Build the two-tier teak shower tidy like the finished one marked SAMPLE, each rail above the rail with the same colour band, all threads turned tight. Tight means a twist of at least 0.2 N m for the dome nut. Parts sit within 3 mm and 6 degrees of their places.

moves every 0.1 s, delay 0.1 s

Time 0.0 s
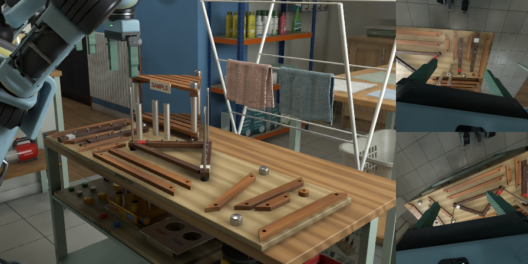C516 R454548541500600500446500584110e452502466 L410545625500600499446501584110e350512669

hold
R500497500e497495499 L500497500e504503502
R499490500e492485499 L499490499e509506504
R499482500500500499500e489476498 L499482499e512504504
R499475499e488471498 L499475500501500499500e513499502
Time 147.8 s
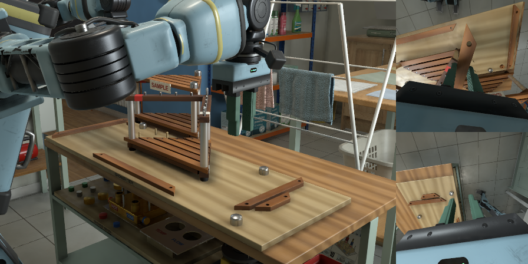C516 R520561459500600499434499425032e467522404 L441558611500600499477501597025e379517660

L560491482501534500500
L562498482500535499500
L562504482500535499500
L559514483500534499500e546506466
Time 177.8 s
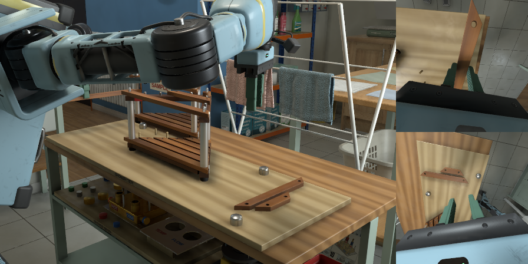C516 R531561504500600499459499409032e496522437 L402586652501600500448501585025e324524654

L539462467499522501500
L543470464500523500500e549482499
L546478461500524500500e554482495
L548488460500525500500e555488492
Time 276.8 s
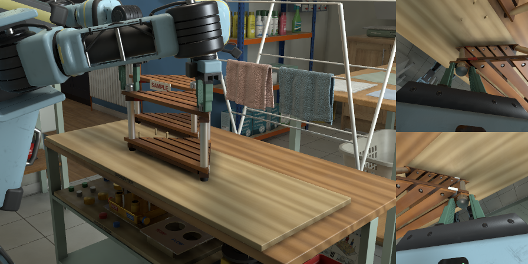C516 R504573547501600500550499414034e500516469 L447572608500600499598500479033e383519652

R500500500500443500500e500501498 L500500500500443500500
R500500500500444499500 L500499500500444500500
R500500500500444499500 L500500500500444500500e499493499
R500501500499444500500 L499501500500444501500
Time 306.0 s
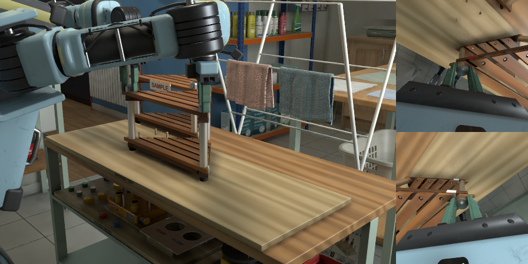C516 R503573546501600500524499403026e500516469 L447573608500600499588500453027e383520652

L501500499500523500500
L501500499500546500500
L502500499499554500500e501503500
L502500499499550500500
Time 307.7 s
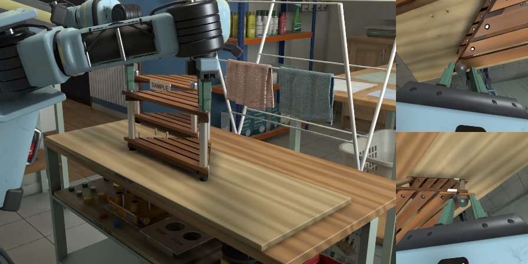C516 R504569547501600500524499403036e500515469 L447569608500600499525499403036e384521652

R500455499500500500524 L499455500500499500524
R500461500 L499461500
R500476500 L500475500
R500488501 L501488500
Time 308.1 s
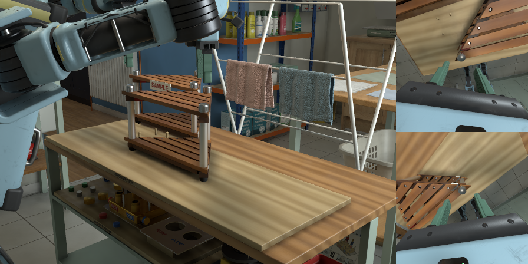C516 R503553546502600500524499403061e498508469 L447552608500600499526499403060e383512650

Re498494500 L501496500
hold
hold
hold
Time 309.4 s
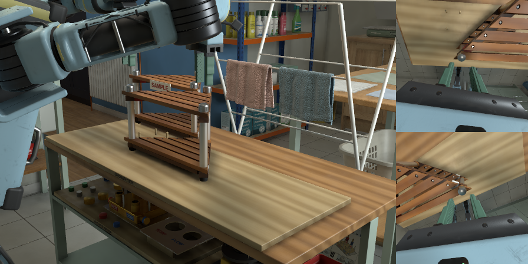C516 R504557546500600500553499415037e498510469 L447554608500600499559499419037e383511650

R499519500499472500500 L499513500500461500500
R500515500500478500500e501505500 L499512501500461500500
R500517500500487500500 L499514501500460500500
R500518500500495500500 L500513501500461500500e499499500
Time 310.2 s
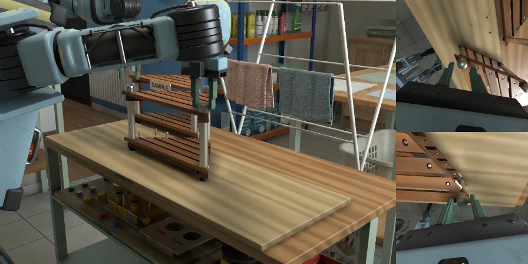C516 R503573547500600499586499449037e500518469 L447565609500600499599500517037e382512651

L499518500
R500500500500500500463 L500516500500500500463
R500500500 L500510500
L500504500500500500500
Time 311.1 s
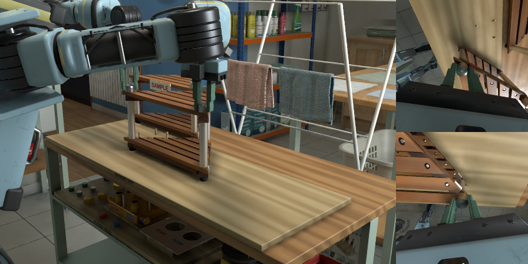C516 R503573546500600499584499445027e500518469 L447573609500600499598500521026e382515652

R500500500500559500500 L499502500500559500500
R500500500500555500500 L499501500500556500500e500504501
R499500500499535500500 L499501500500536501500
R499499500 L499501500500513500500
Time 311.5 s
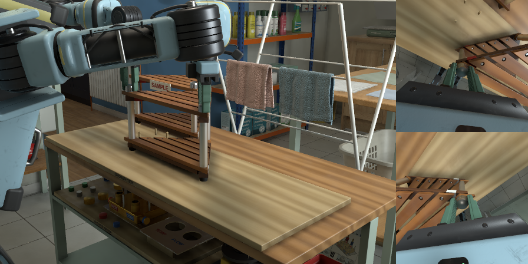C516 R503573546500600499519499402027e500517469 L447573609500600499584499445027e382517652

R499499501500502500500 L499500500
L499500500500501500500
hold
R499499501500501500500 L499500500500502500500
R499499501500507500500 L499500500500508500500
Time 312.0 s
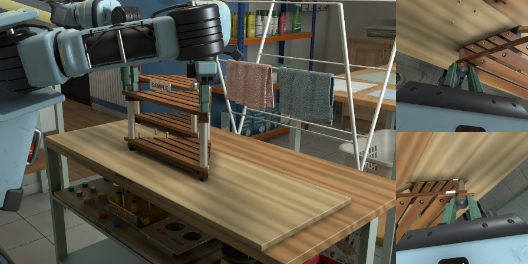C516 R503573546500600498514498401026e500517469 L447573609500600499581499441026e383517652

R499499501501513500500 L499500500500513500500
R500499501501510500500 L499500500500509500500
hold
L499500501500501500500
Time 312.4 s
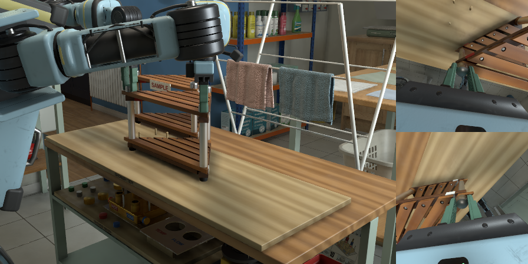C516 R503573546500600499502499400026e500517469 L447573608500600499573499432026e383518652

hold
R500500501500500500500
R500500501500501500500 L499500501500501500500
R500500501500507500500e499495499 L499500501500507500500
R500499501500513500500 L499500501500513500500
R500499501500510500500 L499500501501510500500
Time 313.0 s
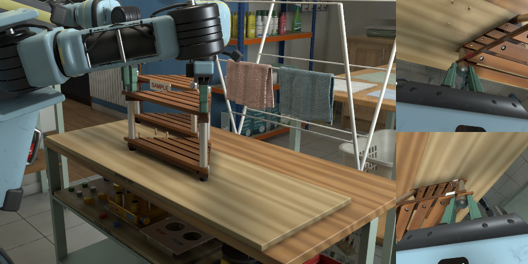C516 R503573546500600499497499400026e500516469 L447573608500600498569499428026e382518652

hold
hold
R499500501500508500500 L499500501500508500500
R499500501500514500500 L499500501500514500500
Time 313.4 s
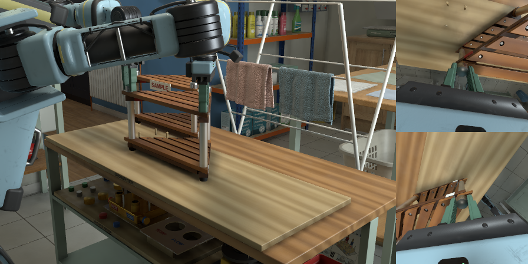C516 R503573546500600499489499401026e500515469 L447573608500600499563499423025e383518652

R499500501500510500500 L499500501500511501500
hold
hold
R500500501500508500500 L499500501500508500500
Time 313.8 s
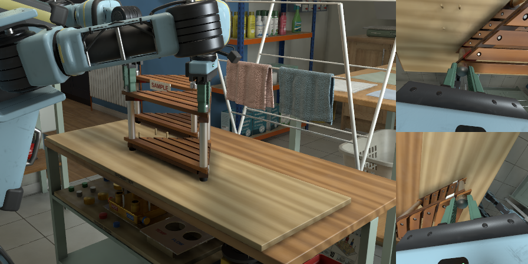C516 R503573546500600499476499403026e500515469 L447573608500600499552499415026e383519652

R500500501500514500500 L499500501500514500500
R500500501500510500500 L500500501500510500500
hold
hold
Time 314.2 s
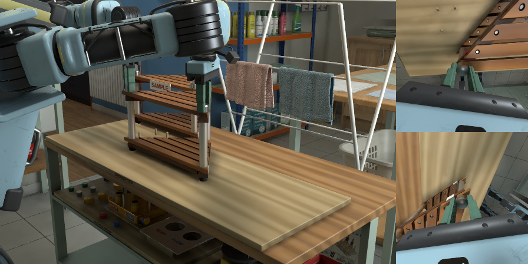C516 R503573546500600499464499407026e500515469 L447573608500600499542499409026e383519652

R500500501500508500500 L500500501500508500500e499497500
R500500501500514500500 L500500501500514500500
R500500501500511500500 L500500501500511500500
hold
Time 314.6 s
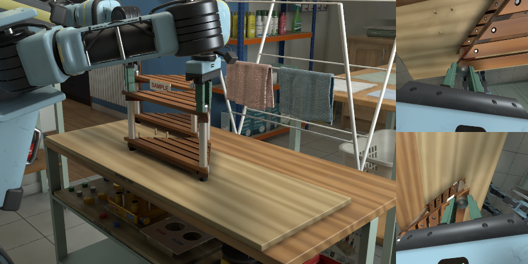C516 R503573546500600499455499411027e499515469 L447573609500600499532499405026e383519652

hold
R500500501500508500500 L500500500500508500500
R500500501500514500500 L500500500500514500500
R501500501500511500500 L500500500500510499500
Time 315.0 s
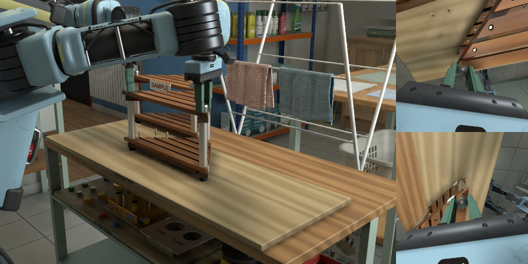C516 R503573546500600499448499414027e499515469 L447573609500600499525499403026e383519652

hold
L500500500500501500500
hold
R501500501500500500510 L500500500500500500510
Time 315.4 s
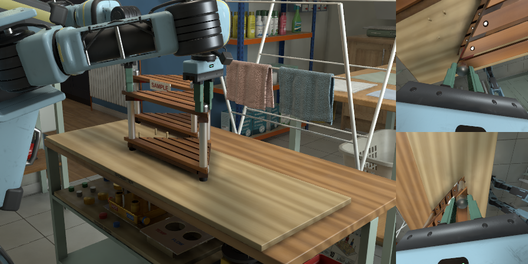C516 R503573546500600498441499420026e499515469 L447573609500600499516499401026e383519652

hold
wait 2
L500500500
hold
hold
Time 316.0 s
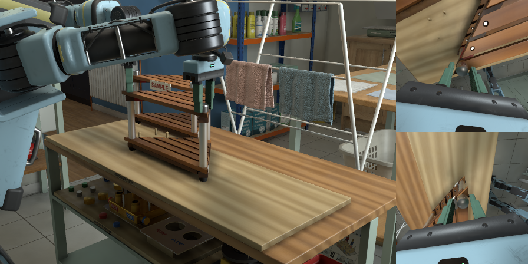C516 R503573547500600499441499420037e499515469 L447573609500600499516499401036e383519652

R500486500 L500487500
R500472500 L500472500
R500459500 L500459500e499477496
R499455500500500500524 L499455500500500501524
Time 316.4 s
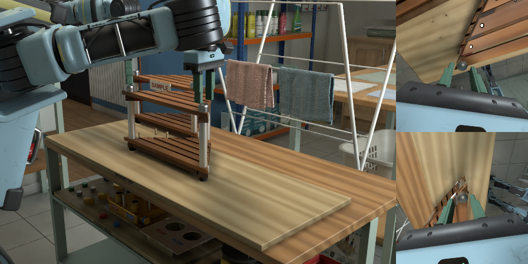C516 R503565547500600499440499420037e499512469 L447565609500600499516499401036e382517652

R500461500 L499462500
R500476500 L500476500
R500488501 L501488501
hold
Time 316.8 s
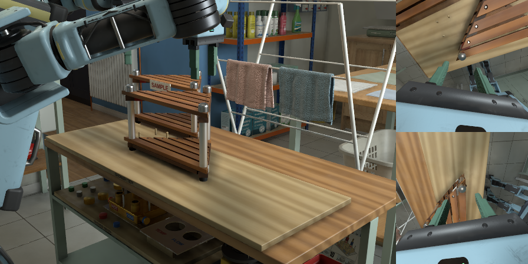C516 R503551547500600499440499420061e497506470 L447550609500600499516499401060e383509650

L500500500
hold
hold
hold
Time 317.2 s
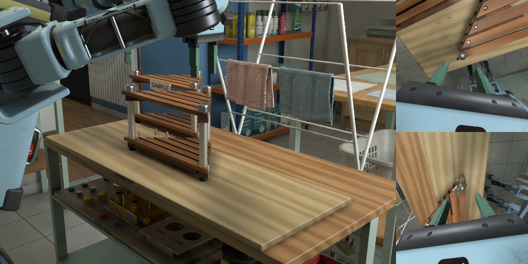C516 R503551547500600498440499420061e497505470 L447550609500600499516499401060e383508650

hold
hold
hold
hold
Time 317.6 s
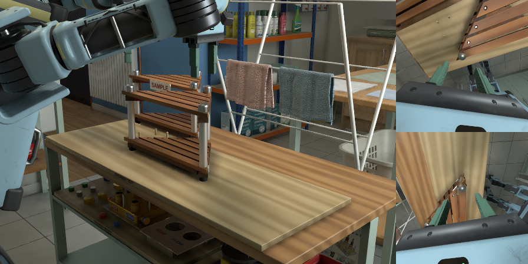C516 R503551547500600498440499420061e497505470 L447550609500600499516499401060e383508650

done
